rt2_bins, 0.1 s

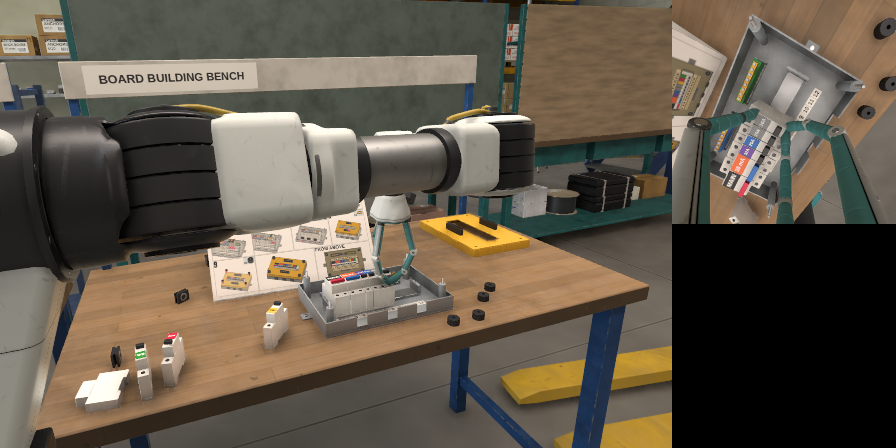R 459 -630 66, 6 0 -100, -100 2 -6, 28, tips 0 -48 201, 6 5 198, -3 5 198. Base. Camera -373 -205 497, 89 -33 -30, -35 -93 -3

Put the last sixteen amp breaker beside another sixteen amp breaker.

0 128 128 129 128 128 128 235 128 128 128 126 128 128 128 128 128 128 128 128
